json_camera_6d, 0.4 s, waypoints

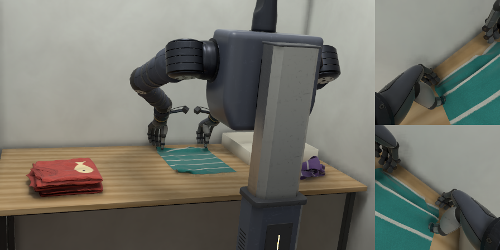R 69 80 2042, -12 96 23, -36 -26 90, 51, tips 15 14 125, 21 80 125, 4 80 125, -13 81 122, -28 82 110. L -117 88 1995, -2 98 17, 27 17 -95, 40, tips 15 -19 125, 21 -74 125, 4 -75 125, -12 -75 121, -28 -77 109. Base. Camera 610, 7 -97 -24
{"right": {"position": [0.069, 0.080, 2.042], "rotation": [-0.925, -0.025, -0.379, -0.359, -0.263, 0.895], "gripper": 0.051, "thumb": [0.015, 0.014, 0.125], "index": [0.021, 0.080, 0.125], "middle": [0.004, 0.080, 0.125], "ring": [-0.013, 0.081, 0.122], "little": [-0.028, 0.082, 0.110]}, "left": {"position": [-0.117, 0.088, 1.995], "rotation": [0.964, -0.027, 0.266, 0.267, 0.173, -0.948], "gripper": 0.040, "thumb": [0.015, -0.019, 0.125], "index": [0.021, -0.074, 0.125], "middle": [0.004, -0.075, 0.125], "ring": [-0.012, -0.075, 0.121], "little": [-0.028, -0.077, 0.109]}, "base": [0.000, 0.000, 0.000]}

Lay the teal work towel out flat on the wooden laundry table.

{"right": {"position": [0.069, 0.090, 2.040], "rotation": [-0.926, -0.017, -0.377, -0.360, -0.262, 0.895], "gripper": 0.052, "thumb": [0.015, 0.013, 0.125], "index": [0.021, 0.081, 0.125], "middle": [0.004, 0.080, 0.125], "ring": [-0.013, 0.081, 0.122], "little": [-0.028, 0.082, 0.109]}, "left": {"position": [-0.112, 0.096, 1.978], "rotation": [0.964, -0.027, 0.266, 0.267, 0.176, -0.948], "gripper": 0.040, "thumb": [0.015, -0.019, 0.125], "index": [0.021, -0.075, 0.125], "middle": [0.004, -0.075, 0.125], "ring": [-0.012, -0.075, 0.121], "little": [-0.028, -0.077, 0.109]}, "base": [0.000, 0.000, 0.000]}
